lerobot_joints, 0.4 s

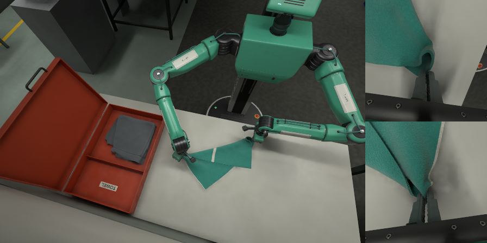R joints 80 48 -100 83 -94 72 -34, 648 -344 839, -1 0 -100, 94 -34 -1, 6. L joints 78 28 -101 117 73 -80 1, 434 60 853, -1 1 -100, -100 0 1, 4. Torso joints 656. Base. Camera 947 -213 1944, -42 -15 -89, -26 96 -4
{"right_j1.pos": 80.5, "right_j2.pos": 47.8, "right_j3.pos": -100.2, "right_j4.pos": 82.5, "right_j5.pos": -94.3, "right_j6.pos": 72.3, "right_j7.pos": -34.2, "right_grip.pos": 5, "left_j1.pos": 77.6, "left_j2.pos": 28.3, "left_j3.pos": -101.5, "left_j4.pos": 117.0, "left_j5.pos": 72.5, "left_j6.pos": -80.4, "left_j7.pos": 1.1, "left_grip.pos": 4, "t1.pos": 655.7, "forward.pos": 0.0, "left.pos": 0.0, "turn_left.pos": 0.0}

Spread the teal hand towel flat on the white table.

{"right_j1.pos": 80.5, "right_j2.pos": 47.8, "right_j3.pos": -100.2, "right_j4.pos": 82.5, "right_j5.pos": -94.2, "right_j6.pos": 72.4, "right_j7.pos": -34.8, "right_grip.pos": 38, "left_j1.pos": 77.6, "left_j2.pos": 28.4, "left_j3.pos": -101.5, "left_j4.pos": 117.0, "left_j5.pos": 72.5, "left_j6.pos": -80.4, "left_j7.pos": 1.1, "left_grip.pos": 0, "t1.pos": 655.7, "forward.pos": 0.0, "left.pos": -0.1, "turn_left.pos": 0.0}
